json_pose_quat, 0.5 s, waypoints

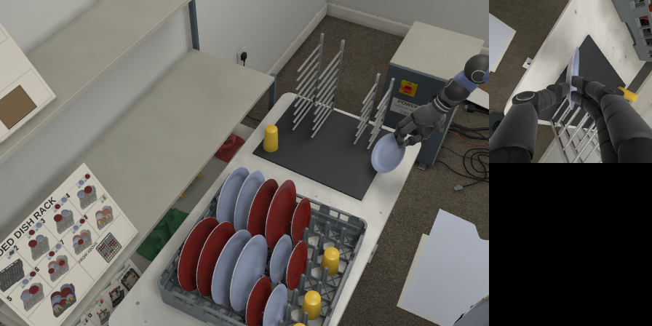R 796 -351 909, 20 41 -89, 36 82 45, 0, tips 0 -11 174, 15 8 177, -15 8 177. Base. Camera -47 712 2219, 59 -30 -75, -47 -88 -1
{"arm": {"position": [0.796, -0.351, 0.909], "rotation": [0.057, 0.201, 0.951, 0.227], "gripper": 0.000, "thumb": [0.000, -0.011, 0.174], "index": [0.015, 0.008, 0.177], "middle": [-0.015, 0.008, 0.177]}, "base": [0.000, 0.000, 0.000]}

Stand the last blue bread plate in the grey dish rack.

{"arm": {"position": [0.771, -0.252, 0.948], "rotation": [0.017, -0.062, 0.986, 0.156], "thumb": [0.000, 0.009, 0.164], "index": [0.015, -0.012, 0.167], "middle": [-0.015, -0.010, 0.168]}}
